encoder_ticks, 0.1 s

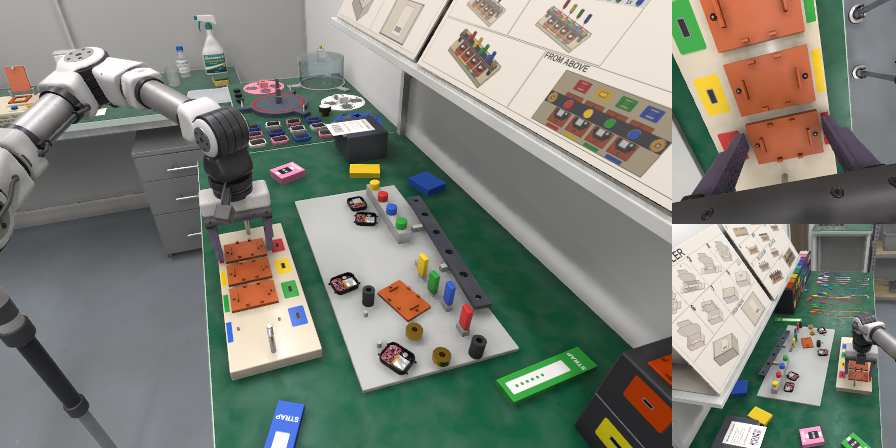R joints -71 102 86 130 78 85 31, 604 28 37, 0 0 -100, -100 0 0, 79. Torso joints 572. Base. Camera 601 -566 506, 23 77 -59, 95 -30 -2
1245,3213,3023,3525,2933,3019,2401,79,572,0,0,2048

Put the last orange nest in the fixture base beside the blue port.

1254,3226,2993,3508,2904,3036,2420,79,572,0,0,2048
